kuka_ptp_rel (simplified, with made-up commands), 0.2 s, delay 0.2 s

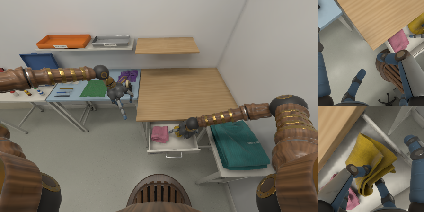R joints 46 77 -137 113 36 -56 -85, 540 -210 742, 25 0 -97, -97 0 -25, 4, tips 0 -11 179, 116 0 177, 1 13 180, -116 0 177. L joints 55 93 -110 106 -84 57 -32, 662 244 988, 4 -25 -97, 19 -95 26, 50, tips 0 35 179, 146 0 157, -1 -35 179, -146 0 157. Torso joints 421. Base. Head 0 52. Camera 112 0 1658, 61 0 -79, 0 -100 0

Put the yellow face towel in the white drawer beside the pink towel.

R: PTP_REL {A1 -0.57, A2 0.32, A3 0.09, A4 -0.85, A5 3.16, A6 0.66, A7 -1.70}
R: GRIP(0.0)
L: GRIP(50.4)
